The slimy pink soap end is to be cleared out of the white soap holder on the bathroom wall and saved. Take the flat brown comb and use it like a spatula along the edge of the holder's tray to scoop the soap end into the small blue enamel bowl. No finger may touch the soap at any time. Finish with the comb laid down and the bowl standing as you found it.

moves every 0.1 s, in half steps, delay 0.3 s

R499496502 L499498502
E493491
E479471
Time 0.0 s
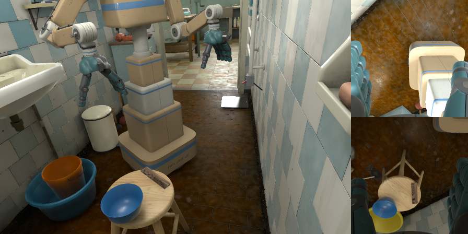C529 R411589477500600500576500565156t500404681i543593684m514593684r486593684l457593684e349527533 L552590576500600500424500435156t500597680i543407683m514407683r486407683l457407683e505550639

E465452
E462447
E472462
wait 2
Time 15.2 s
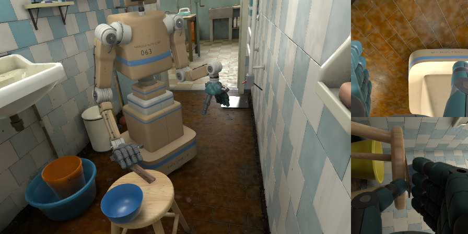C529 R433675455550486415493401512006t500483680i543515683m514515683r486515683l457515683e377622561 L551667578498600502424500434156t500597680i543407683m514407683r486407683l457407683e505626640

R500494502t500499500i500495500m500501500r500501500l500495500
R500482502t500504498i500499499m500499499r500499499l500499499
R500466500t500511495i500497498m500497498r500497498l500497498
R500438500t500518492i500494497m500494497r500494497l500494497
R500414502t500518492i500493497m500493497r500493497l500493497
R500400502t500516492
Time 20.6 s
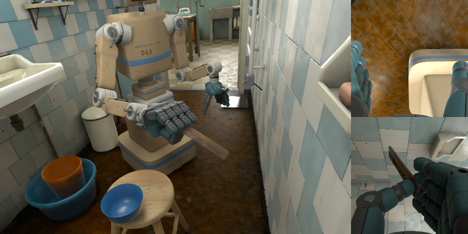C529 R500591394566489426496401511000t500496674i543518684m514518684r486518684l457518684e401606506 L551667578498600502424500434156t500597680i543407683m514407683r486407683l457407683e505626640

R513392460499512496500
R509390461497512495500
R506390462497512495500
R503398470497510493500
R499416479497510493500
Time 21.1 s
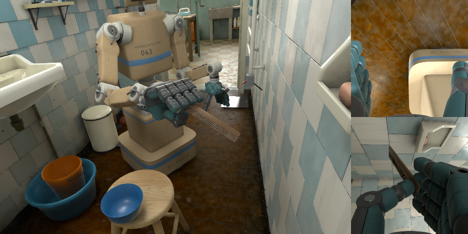C529 R505566382559486420494401513000t500496674i543518684m514518684r486518684l457518684e410596495 L551667578498600502424500435156t500597680i543407683m514407683r486407683l457407683e505626640

R497442487
R497464493498504498500
R498482500
hold
hold
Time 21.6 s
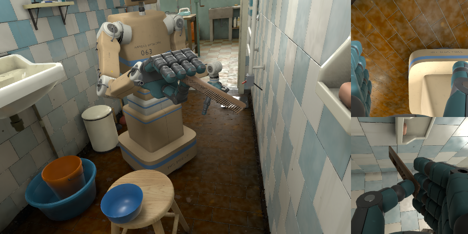C529 R505545374552482416491402515000t500496674i543518684m514518684r486518684l457518684e417585488 L551667578498600502424500434156t500597680i543407683m514407683r486407683l457407683e505626640

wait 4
R501494504
hold
hold
hold
R499494504
L500500502
Re507502495 L500504502e509506496
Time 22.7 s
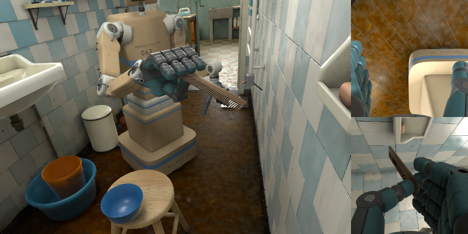C529 R505544374551482416490402515000t500496674i543518684m514518684r486518684l457518684e418584487 L551667578498600502424500434156t500597680i543407683m514407683r486407683l457407683e505626640

R499494504 L500510502e509512496
Re508508492 L500514502e509516496
R499490504e508510492 L500516502e509518496
Re509512490 L500518502e509522496
Re509514490 L500522502e509524496
Re509516488 L500526502e509528496
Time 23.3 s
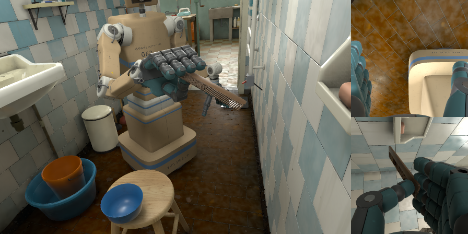C529 R505543374551482416490402515000t500496674i543518684m514518684r486518684l457518684e418586486 L551670578498600502424500434156t500597680i543407683m514407683r486407683l457407683e505628641

Re509518486 L500530502e509532496
R500494502e510520484 L500532502e509536496
Re510520484 L500534502e509538496
Re508522481 L500536502e509538498
R499492504498500500500e508524481 L497542503500500502500e509540498
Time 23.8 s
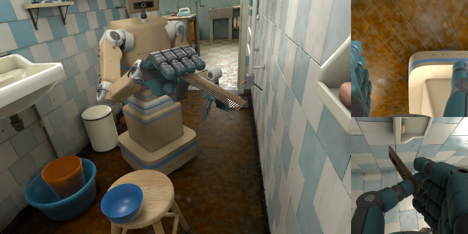C529 R505544374551482416490402515000t500496674i543518684m514518684r486518684l457518684e417591483 L551678578498600502424500434156t500597680i543407683m514407683r486407683l457407683e505636641

Re511524480 L494550507502500502500e506542499
Re511524480 L493556511503500503500e502544498
Re511522480 L491558512505500503500e500544498
Re511522480 L489560512505500505500e500544500
Re513522480 L489564514505500505500e500544500
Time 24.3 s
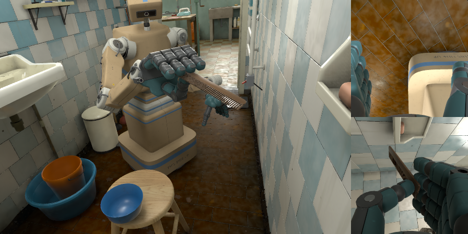C529 R505543374551482416490402516000t500496674i543518684m514518684r486518684l457518684e417597478 L550690579496600503424499435156t500597680i543407683m514407683r486407683l457407683e506647642

Re513522480 L489562514505500503500e500542502
Re513522480 L488562516505500505500e498542502
Re513522480 L488558516505500505500e500542502
Re513522480 L488556516505500503500e500542502
Re515522481 L489556514505500503500e500542500
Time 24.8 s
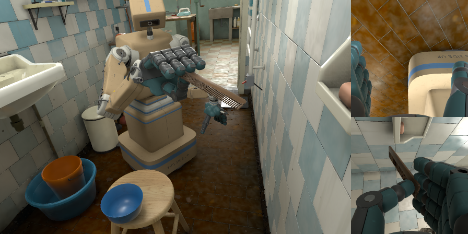C529 R505543374551482416490402516000t500496674i543518684m514518684r486518684l457518684e418602472 L547708583492599508424500434156t500597680i543407683m514407683r486407683l457407683e504658643

Re515522481 L487556513505500505500e500542500
Re517522481 L487554513503500505500e502542502
Re517522481 L488550516503500505500e502542502
R502496502e517522481 L488548516505500503500e502542500
Re517522481 L489544514505500503500e502542498
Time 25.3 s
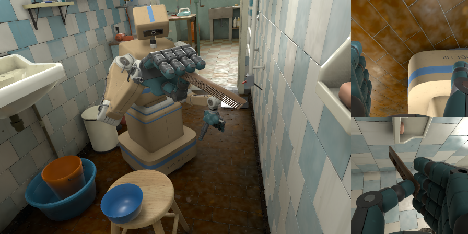C529 R505543374551481416490402516000t500496674i543518684m514518684r486518684l457518684e419608467 L543724586488598513424499434156t500597680i543407683m514407683r486407683l457407683e503669644

R499496504e516522483 L489540512503500503500e504538501
Re515518487 L491536512503500503500e504532501
R499496504e515516489 L491532510503500503500e504526501
Re516514493 L492528508503500503500e504520499
Re514514493 L494524509e504518499
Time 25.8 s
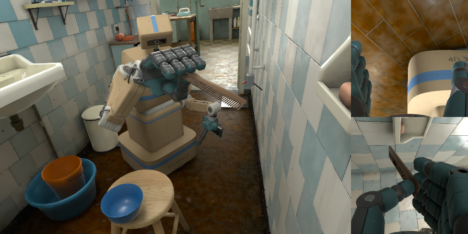C529 R505543374551481416490402516000t500496674i543518684m514518684r486518684l457518684e420612462 L540737590485597517424500434156t500597680i543407683m514407683r486407683l457407683e502680645

R502498502 L494518507502500502500e504514501
L494514507e504510499
L497508503e503508497
hold
hold
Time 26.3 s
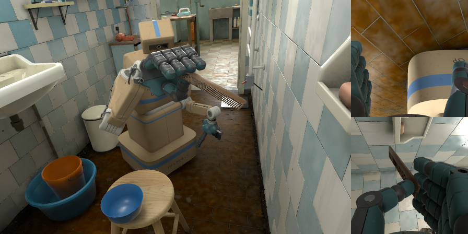C529 R505543374551481416490402516000t500496674i543518684m514518684r486518684l457518684e422615459 L539743592482596519425499434156t500597680i543407683m514407683r486407683l457407683e502685646

hold
hold
hold
E500494
E499472
E498440
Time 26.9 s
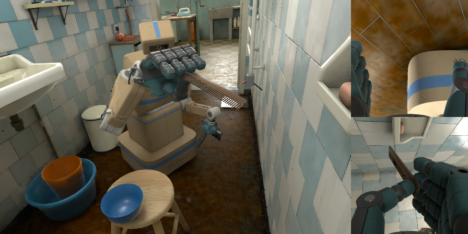C529 R505543374551481416490402516000t500496674i543518684m514518684r486518684l457518684e422615459 L538744592482596519425499434156t500597680i543407683m514407683r486407683l457407683e501686646

E496406
E495381
E495371
E495378
E496400
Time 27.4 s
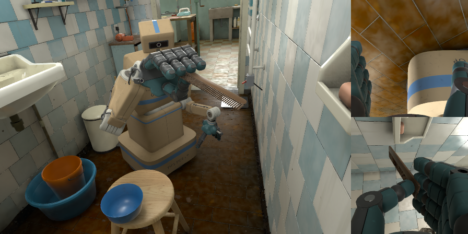C529 R505543374551481416490402516000t500496674i543518684m514518684r486518684l457518684e422615459 L538744592482596520425499434156t500597680i543407683m514407683r486407683l457407683e501686646

E497435
hold
hold
hold
hold
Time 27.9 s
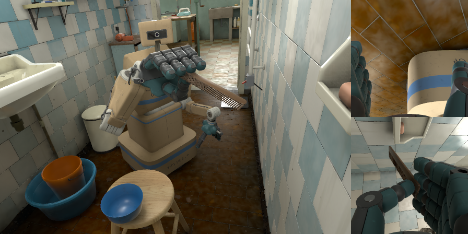C529 R505544374551481416490402516000t500496674i543518684m514518684r486518684l457518684e422615459 L538744592482596520425499434156t500597680i543407683m514407683r486407683l457407683e501686646

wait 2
R505494497
R512490488496498497500
R523486474491496494500
R534482460487494491500
R545476447486492489500
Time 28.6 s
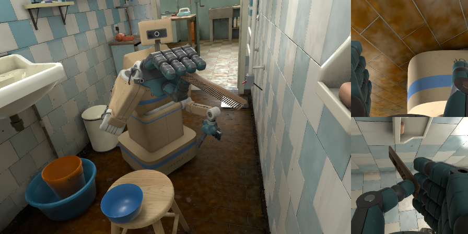C529 R506543373551481416490402516000t500496674i543518684m514518684r486518684l457518684e424615459 L538744592482596519425499434156t500597680i543407683m514407683r486407683l457407683e501686646

R552474443484492489500
R549476446484494489500
R541478455486494489500
R528482471489496494500
R515486485493498497500
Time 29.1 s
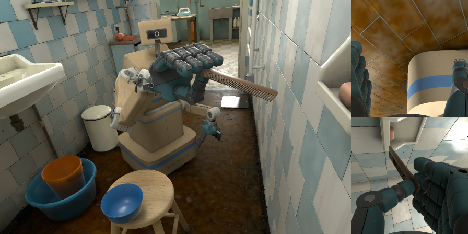C529 R515539362554469422482405525000t500496674i543518684m514518684r486518684l457518684e436612459 L538744592482596520425499434156t500597680i543407683m514407683r486407683l457407683e501686646

R507492497496498497500
R500494502
hold
hold
R506502503496504499500
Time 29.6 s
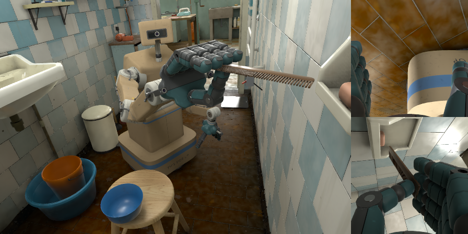C529 R522535353555459427475409532000t500496674i543518684m514518684r486518684l457518684e446605461 L538744592482596519425499434156t500597680i543407683m514407683r486407683l457407683e501686647

R513508498490506498500
R519512496493506497500
R517508495497504495500
R515504495499504496500
R512502492499506496500
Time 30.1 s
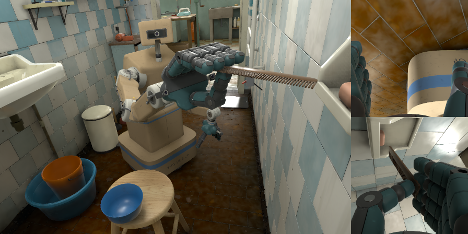C529 R523536352553456428475410536000t500496674i543518684m514518684r486518684l457518684e448605461 L538744593482596520425499434156t500597680i543407683m514407683r486407683l457407683e501686647

R512502492498508498500
R516500499
R519498508
R515496509500502500500
R510496510
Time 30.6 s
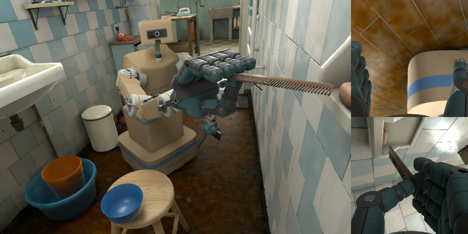C529 R527539347548453426474412539000t500496674i543518684m514518684r486518684l457518684e455599463 L538744592482596519425499434156t500597680i543407683m514407683r486407683l457407683e501686646

R510496512
R507496516
R503496517
R501498515502498500500
hold
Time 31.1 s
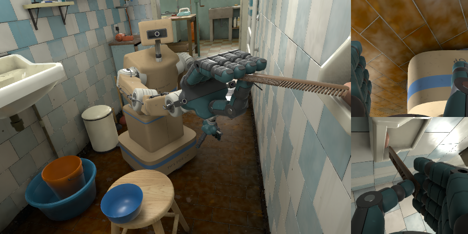C529 R532539347547453425474412540000t500496674i543518684m514518684r486518684l457518684e460594465 L538744592482596520425499434156t500597680i543407683m514407683r486407683l457407683e501686647

R498498512500500500500
hold
hold
R499496514
R501494515
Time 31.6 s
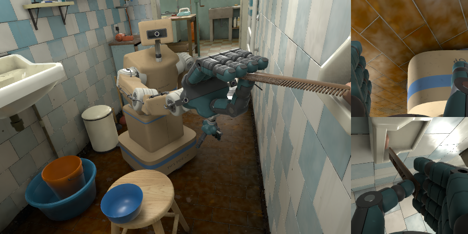C529 R532539347547453425474412539000t500496674i543518684m514518684r486518684l457518684e460594465 L538744592482596519425499434156t500597680i543407683m514407683r486407683l457407683e501686646

R502492513
R500490512
R499490514
R499492514
hold
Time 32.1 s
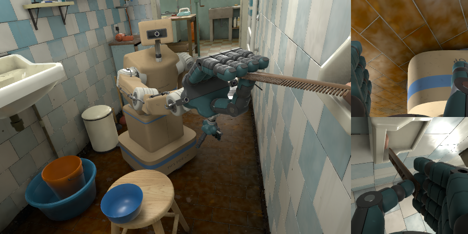C529 R533538347547453425474412539000t500496674i543518684m514518684r486518684l457518684e461593466 L538744592482596520425499434156t500597680i543407683m514407683r486407683l457407683e501686647

R499494516
hold
hold
hold
hold
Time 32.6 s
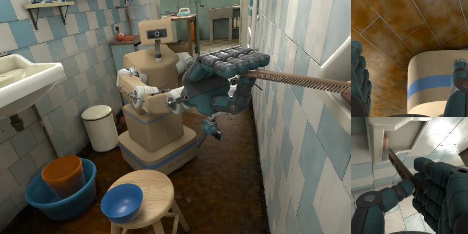C529 R533537347547453425474412539000t500496674i543518684m514518684r486518684l457518684e461592466 L538744592482596519425499434156t500597680i543407683m514407683r486407683l457407683e501686646

R485496515500498500500
R478498520500496500500
R476504518500496500500
R484506517
R493506513
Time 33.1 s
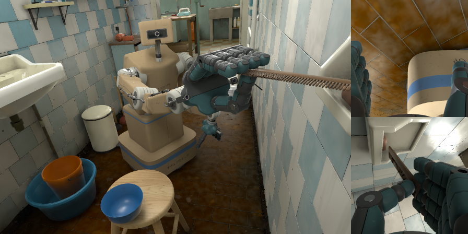C529 R532537348548453426474412539000t500496674i543518684m514518684r486518684l457518684e460594465 L538744592482596519425499434156t500597680i543407683m514407683r486407683l457407683e501686646

R500504508
R507502505498502498500
R511496508498504500500
R512496510500502500500
R510496514
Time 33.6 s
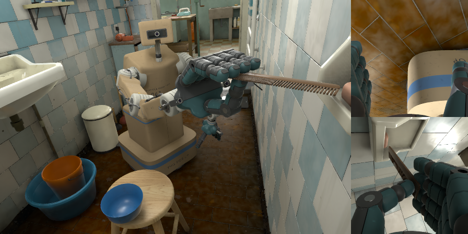C529 R529539348549453426473412538000t500496674i543518684m514518684r486518684l457518684e456599464 L538744592482596519425499434156t500597680i543407683m514407683r486407683l457407683e501686647

hold
hold
hold
hold
hold
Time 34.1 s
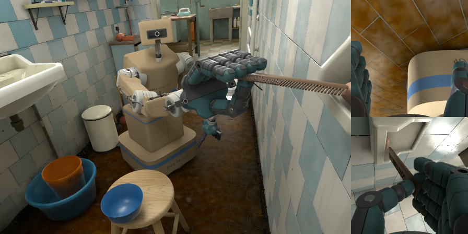C529 R532539348548453426473412539000t500496674i543518684m514518684r486518684l457518684e459596465 L538744592482596519425499434156t500597680i543407683m514407683r486407683l457407683e501686646

R500494512
R499492514
R499490514
R497492514
R497492514
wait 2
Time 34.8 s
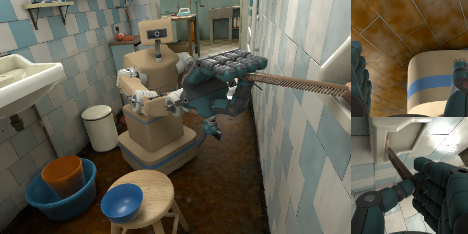C529 R532539348548453426473412539000t500496674i543518684m514518684r486518684l457518684e459596465 L538744592482596519425499434156t500597680i543407683m514407683r486407683l457407683e501686646

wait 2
R497494514
R497492514
hold
R497494514
R497496514
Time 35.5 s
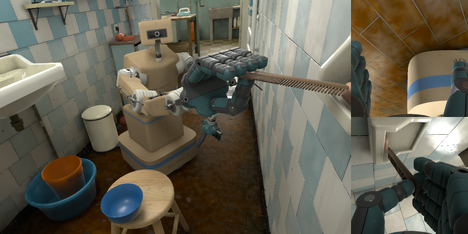C529 R532538348548453426474412539000t500496674i543518684m514518684r486518684l457518684e459595465 L538744592482596520425499434156t500597680i543407683m514407683r486407683l457407683e501686647

hold
hold
hold
hold
R491496515500498500500
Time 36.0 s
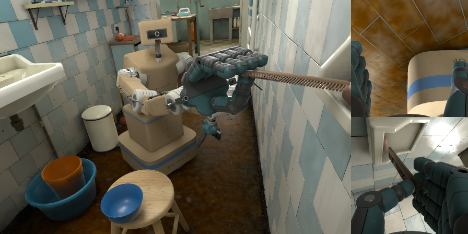C529 R532538349548453426473412539000t500496674i543518684m514518684r486518684l457518684e459595465 L538744592482596519425499434156t500597680i543407683m514407683r486407683l457407683e501686646

R485496515
R483500515500498500500
R489504514
R496504509
R501504506
R506500509498502500500
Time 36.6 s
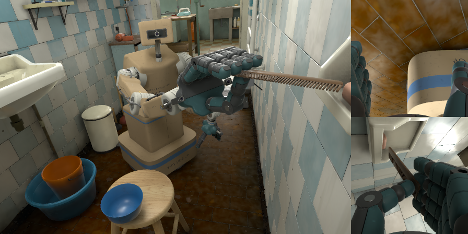C529 R530538349549453427473412538000t500496674i543518684m514518684r486518684l457518684e457598464 L538744592482596519425499434156t500597680i543407683m514407683r486407683l457407683e501686646

R508498510
R510496512500502500500
R508494512
R508496514
R505498515
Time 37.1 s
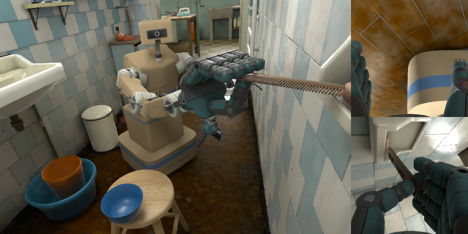C529 R532539348548452426473412539000t500496674i543518684m514518684r486518684l457518684e458598464 L538744592482596520425499434156t500597680i543407683m514407683r486407683l457407683e501686646

hold
R501496515500498500500
hold
hold
R499494514
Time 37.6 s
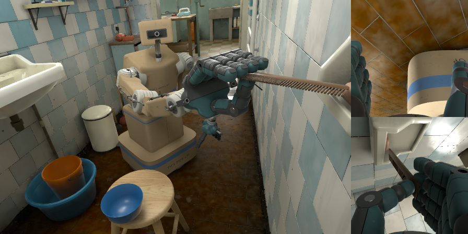C529 R533539349548452426473412539000t500496674i543518684m514518684r486518684l457518684e460596465 L538744592482596519425499434156t500597680i543407683m514407683r486407683l457407683e501686646

R501492515
R501490515
R501490515
R501492515
R501492515
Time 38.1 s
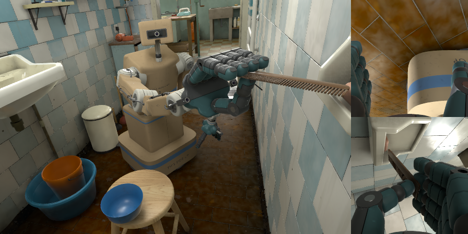C529 R533538349548452426473412540000t500496674i543518684m514518684r486518684l457518684e460595465 L538744592482596519425499434156t500597680i543407683m514407683r486407683l457407683e501686647

hold
hold
R501498516500500500500
hold
hold
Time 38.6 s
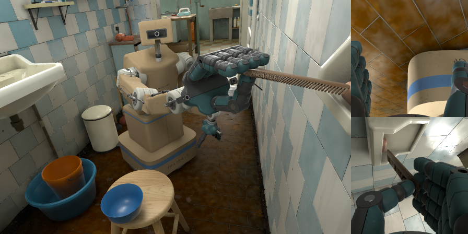C529 R533537349548453426473412539000t500496674i543518684m514518684r486518684l457518684e460594465 L538744592482596519425499434156t500597680i543407683m514407683r486407683l457407683e501686646

R497494514
hold
hold
hold
hold
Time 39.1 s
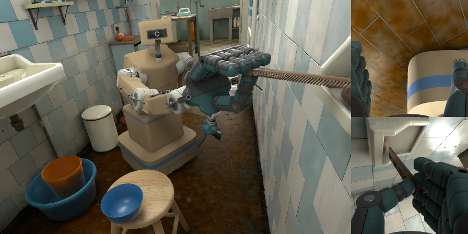C529 R534537349548453426473412539000t500496674i543518684m514518684r486518684l457518684e461594465 L538744592482596519425499434156t500597680i543407683m514407683r486407683l457407683e501686646

R490494512502498502500
R483490513503498505500
R479488512503500507500
R485488515502502511500
R493490513504508513500
R500490508503512515500
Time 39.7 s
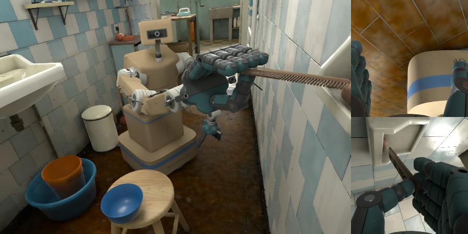C529 R532537349549454426475411538000t500496674i543518684m514518684r486518684l457518684e459596465 L538744592482596519425499434156t500597680i543407683m514407683r486407683l457407683e501686646

R509490506501516515500
R512492502501518515500
R510496502500518510500
R506496499499516506500
R505498497498512502500
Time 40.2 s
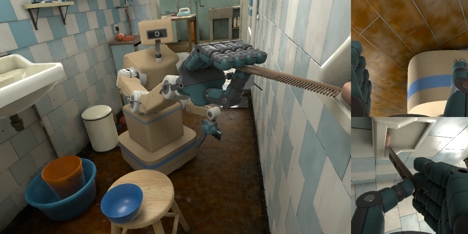C529 R531535350548462421489408537000t500496674i543518684m514518684r486518684l457518684e458596464 L538744593482596520425499434156t500597680i543407683m514407683r486407683l457407683e501686647

R506498499498508500500
R502498502498504502500
R503494507
R500494508e512466512
R504494513e510470514
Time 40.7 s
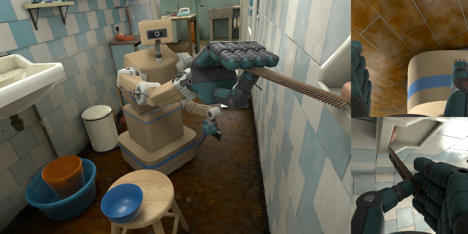C529 R535536347540464416498408538000t500496674i543518684m514518684r486518684l457518684e465587468 L538744592482596519425499434156t500597680i543407683m514407683r486407683l457407683e501686646

R499496516e506506503
R496496522e500542492
R495502526502500498500
R498498530
R500498531
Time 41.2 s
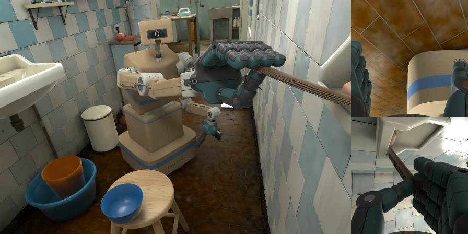C529 R537535346540464416499408539000t500496674i543518684m514518684r486518684l457518684e467580471 L538744592482596519425499434156t500597680i543407683m514407683r486407683l457407683e501686647

R499496528500500502500
R498496522
hold
hold
hold
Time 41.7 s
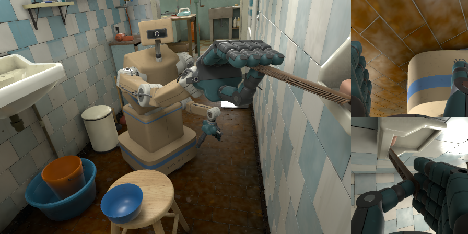C529 R538536351539465415499407538000t500496674i543518684m514518684r486518684l457518684e466591469 L538744592482596519425499434156t500597680i543407683m514407683r486407683l457407683e501686646

hold
hold
R492494509
hold
R492496509
hold
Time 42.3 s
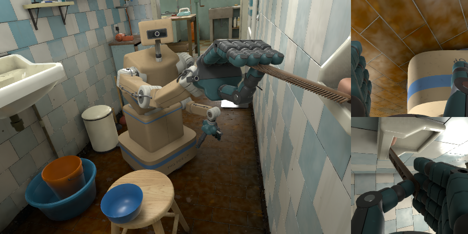C529 R538536352540465415499408538000t500496674i543518684m514518684r486518684l457518684e466592469 L538744592482596519425499434156t500597680i543407683m514407683r486407683l457407683e501686647

hold
hold
R496494511
R497496516
R497496516
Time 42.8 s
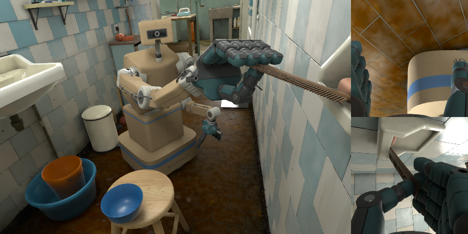C529 R538536352540465415499408538000t500496674i543518684m514518684r486518684l457518684e466593468 L538744592482596519425499434156t500597680i543407683m514407683r486407683l457407683e501686647

R493496513
R483492513500496498500
R477494514499494496500
R474504509496494491500
R475512505492492486500
